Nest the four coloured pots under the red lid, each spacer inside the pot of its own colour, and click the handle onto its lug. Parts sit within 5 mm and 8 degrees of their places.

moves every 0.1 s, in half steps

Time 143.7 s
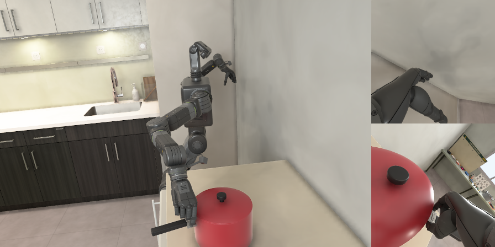C520 R491656445495600497531499405015t515525624i515565625m507545563r490543556l478542551e462608543 L577614797500600500422500437096t515512623i521394624m504394625r487393622l472396602e495610796

R502494501
R502490501
hold
R503486503
R503484503
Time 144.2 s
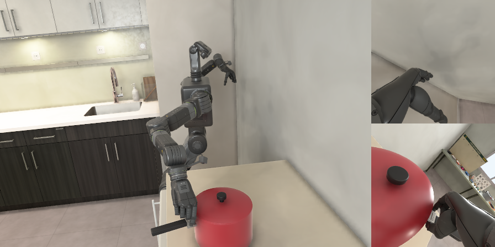C520 R491655445494600498531499405015t515525624i515565625m507545563r490543556l478542551e461608543 L577614797500600500422500437096t515512623i521394624m504394625r487393622l472396602e495610796

R502496504
R502496504
hold
hold
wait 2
R502496501t503535487i507465484
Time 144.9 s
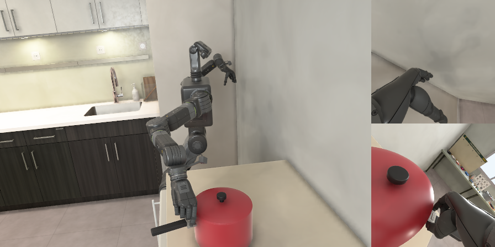C520 R491656445495600497532499405015t515526624i515565625m507545563r490543556l478542551e461608543 L577614797500600500422500437096t515512623i521394624m504394625r487393622l472396602e495610796

R502498501t501517496i503483495
R502500501500500500500t500500499i500501500
Rt500499500i500501500
Rt500499500i500502500
R502500501t500498500i500501500
Rt500497500i500503500
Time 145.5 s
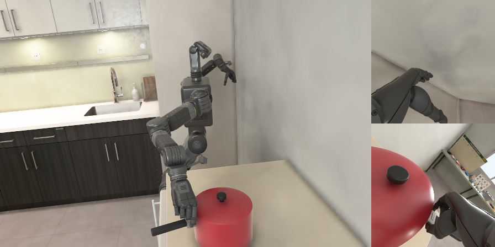C520 R490656445495600497532499405019t515523624i515568625m507545563r490543556l478542551e462608543 L577614797500600500422500438096t515512623i521394624m504394625r487393622l472396602e495610796

Rt500491500i500510500m500499505r500500503l500498504
Rt500491500i500512500m500498507r500499504l500499503
Rt500494500i500508500m500499508r500498507l501498506
Rm500500506
R504498501m500500505r500500503l500500503
